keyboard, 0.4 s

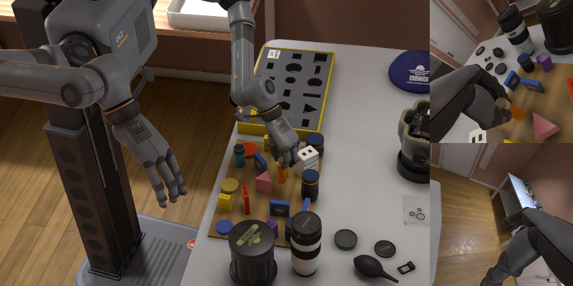R -175 917 883, -1 100 0, 64 1 -77, 96, tips 17 -13 122, 29 106 123, 6 107 125, -18 107 121. L 95 1371 1355, -1 100 0, -64 0 77, 19, tips 16 -27 123, 25 -63 125, 6 -63 125, -13 -41 60. Base. Camera 1517, -5 69 72, 100 7 0

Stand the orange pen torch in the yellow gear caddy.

L> a6 r40 w72 q7 x15 thumb 1 -4 -1 index 0 2 -1 middle 0 2 -1 ring 0 -1 -1
